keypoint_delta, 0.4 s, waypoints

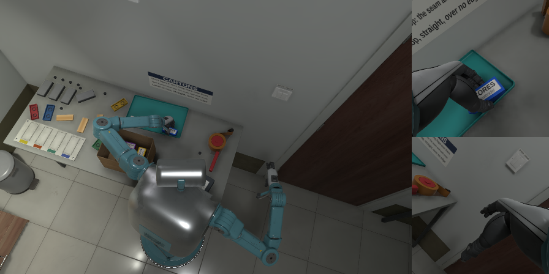R 464 1566 479, 3 94 34, 10 -34 93, 96, tips 15 -12 123, 21 106 124, 4 106 126. L -82 1732 810, 15 97 -21, -40 -14 -91, 38, tips 15 -13 125, 21 -67 126, 4 -67 126. Base. Camera 1758, 7 91 40, 100 -8 0

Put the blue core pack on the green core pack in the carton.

R502499499498501501497501501t500500501i500499500m501500501 L498467499507502517494497485t501484498i499508498m500504498 B500501500
